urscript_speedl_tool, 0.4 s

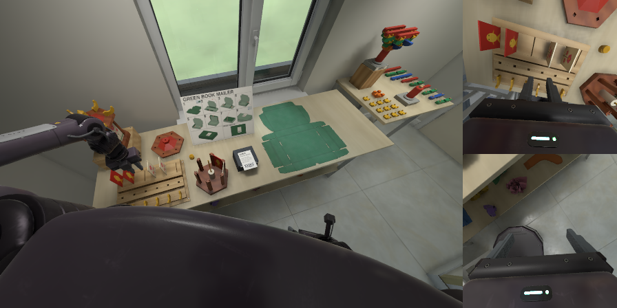R 294 683 49, 7 94 33, 97 0 -22, 110. L -430 635 307, 0 100 0, 89 0 45, 26. Base. Camera 823, 0 85 52, 100 0 0

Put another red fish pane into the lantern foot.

speedl(in_tool([0.000, 0.000, 0.000, 0.00, 0.00, 0.00]), a=5) # right
rq_move(0) # right
speedl(in_tool([0.128, -0.179, 0.064, 0.00, 0.01, 0.31]), a=5) # left
rq_move(195) # left
set_base([0.000, 0.000, 0.000])
